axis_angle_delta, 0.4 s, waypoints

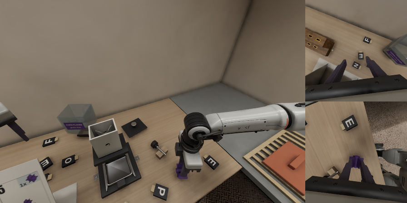R 355 -181 48, -1 0 -100, -98 20 1, 31. L 474 425 198, 20 22 -95, 74 -67 0, 78. Base. Camera 156 -16 561, 79 -15 -59, -19 -98 0

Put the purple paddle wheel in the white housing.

right position: 0.1 0.7 5.4; rotation: 0.30 -0.71 -0.63 0.8; gripper: 0.0
left position: 0.0 0.0 0.0; rotation: -0.95 -0.31 0.01 0.4
base: 0.0 0.0 0.0
